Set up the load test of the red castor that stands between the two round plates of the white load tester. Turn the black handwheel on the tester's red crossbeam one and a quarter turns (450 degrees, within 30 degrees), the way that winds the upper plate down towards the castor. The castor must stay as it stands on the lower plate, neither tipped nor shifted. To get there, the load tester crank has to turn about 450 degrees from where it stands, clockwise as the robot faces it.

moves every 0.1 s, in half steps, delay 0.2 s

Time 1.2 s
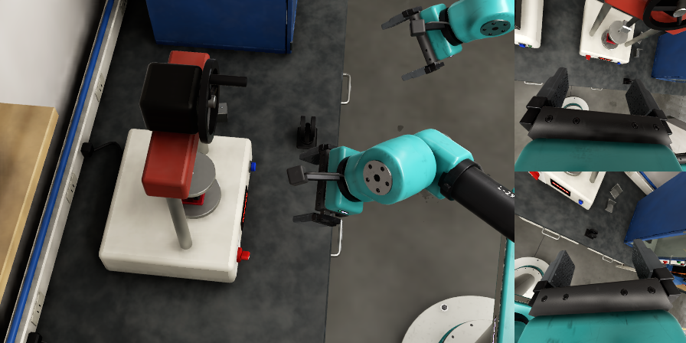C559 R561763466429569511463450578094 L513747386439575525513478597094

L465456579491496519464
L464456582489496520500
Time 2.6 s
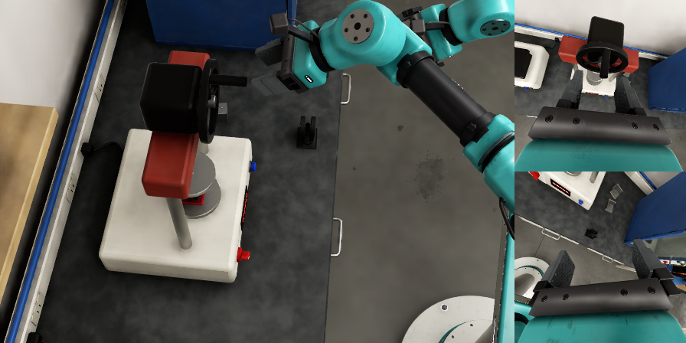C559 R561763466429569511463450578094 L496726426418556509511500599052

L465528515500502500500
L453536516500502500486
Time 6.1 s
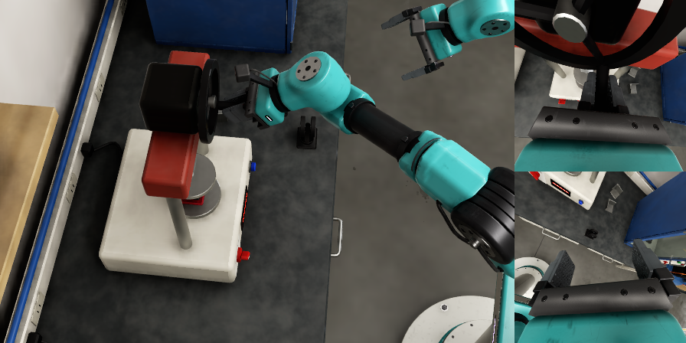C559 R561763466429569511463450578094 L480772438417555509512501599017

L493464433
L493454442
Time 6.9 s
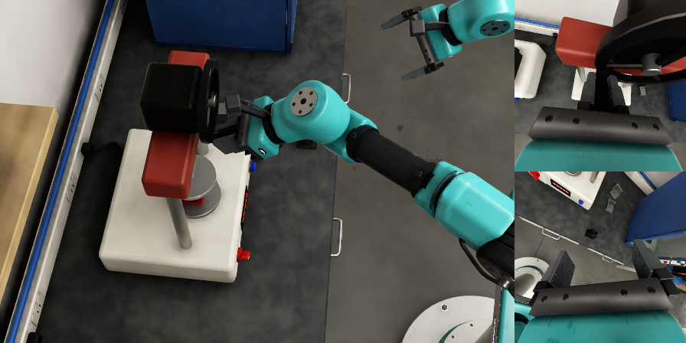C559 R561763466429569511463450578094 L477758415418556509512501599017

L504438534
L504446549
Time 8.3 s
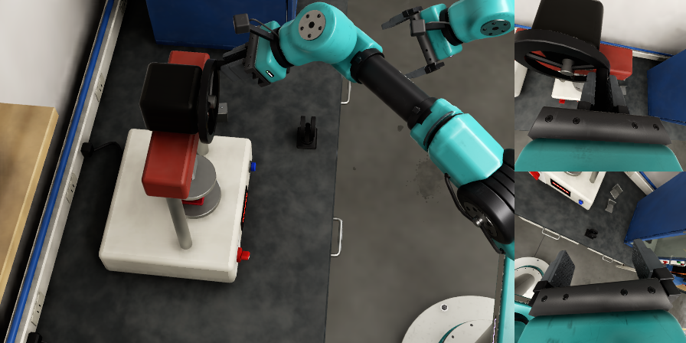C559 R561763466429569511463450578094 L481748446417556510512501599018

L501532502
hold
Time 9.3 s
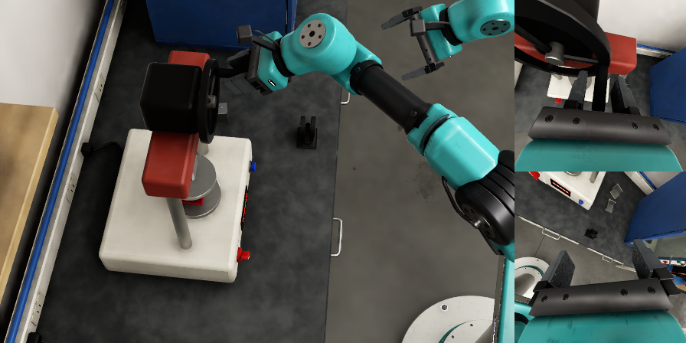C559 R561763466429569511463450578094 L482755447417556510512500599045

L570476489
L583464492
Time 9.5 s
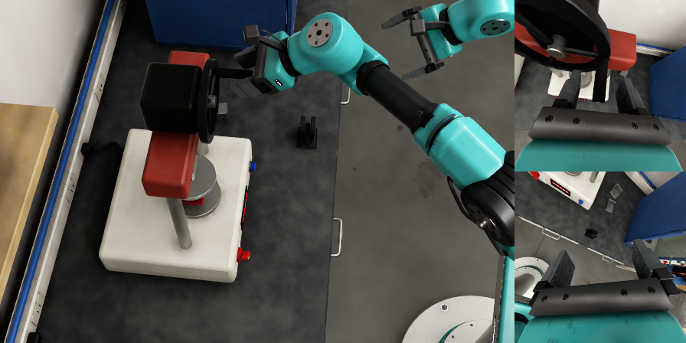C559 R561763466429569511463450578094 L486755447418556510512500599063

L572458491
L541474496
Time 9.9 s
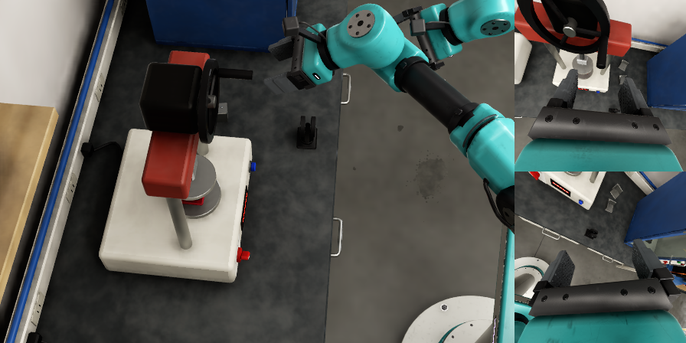C559 R561763466429569511463450578094 L501748445417556510512500599066

hold
hold
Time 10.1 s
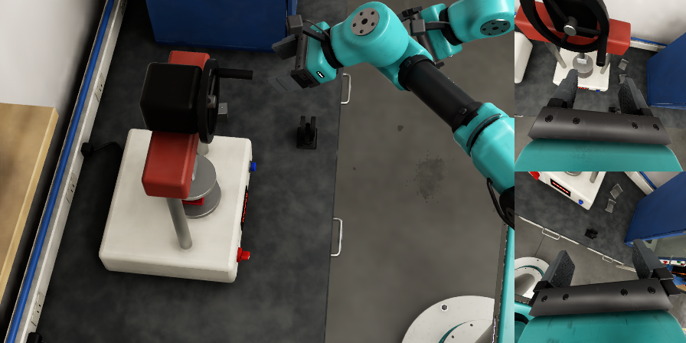C559 R561763466429569511463450578094 L503747445418556510512500599066

hold
hold
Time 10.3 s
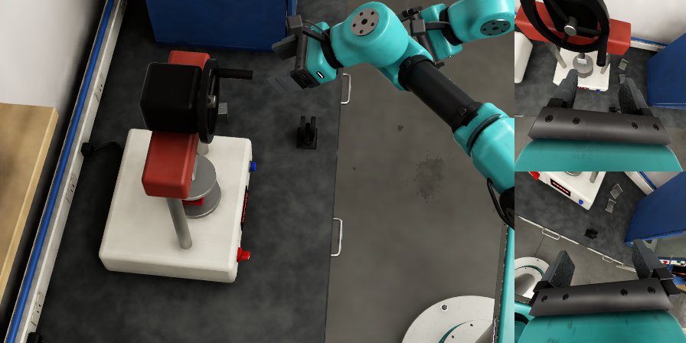C559 R561763466429569511463450578094 L502747445418556510512500599066

hold
hold
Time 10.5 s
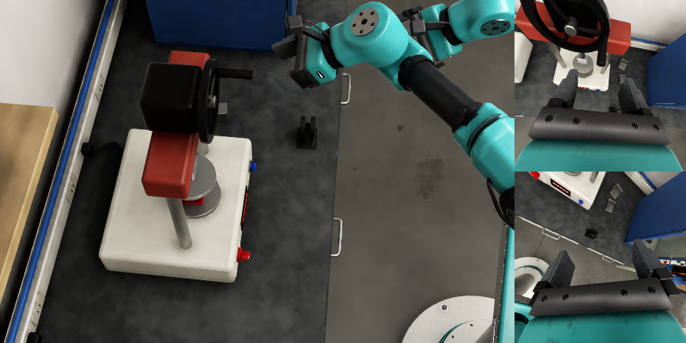C559 R561763466429569511463450578094 L502747445418556510512500599066

hold
hold
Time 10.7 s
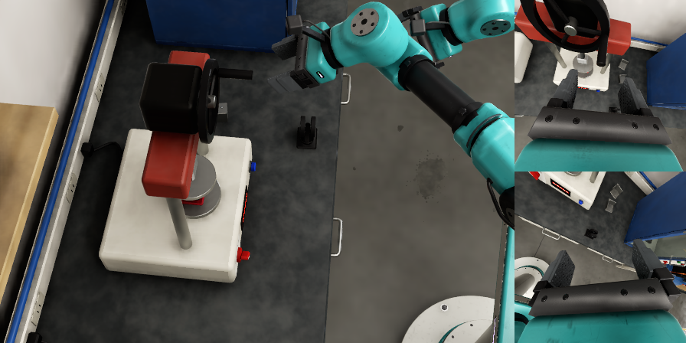C559 R561763466429569511463450578094 L502747445418556510512500599066

hold
hold
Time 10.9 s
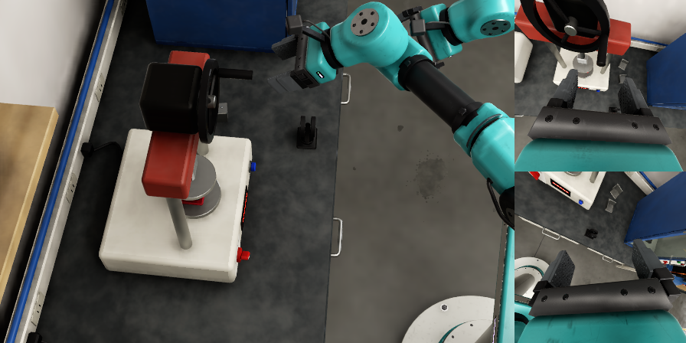C559 R561763466429569511463450578094 L502747445418556510512500599066

done
